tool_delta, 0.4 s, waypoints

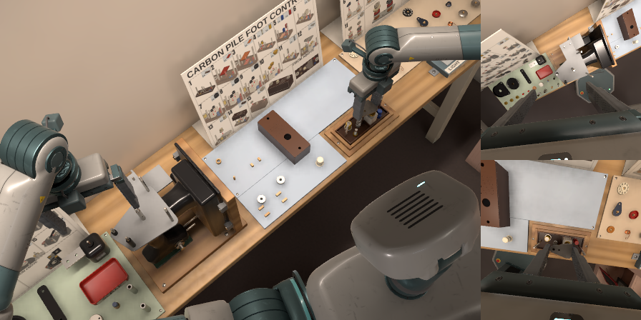R 234 1180 716, 0 100 0, 77 0 63, 56. L -338 860 321, 0 100 0, 94 0 33, 128. Base. Camera 1260, -8 90 44, 100 9 0

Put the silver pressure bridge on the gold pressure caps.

R500500505500500500490 L500500500500500500500 B500500500
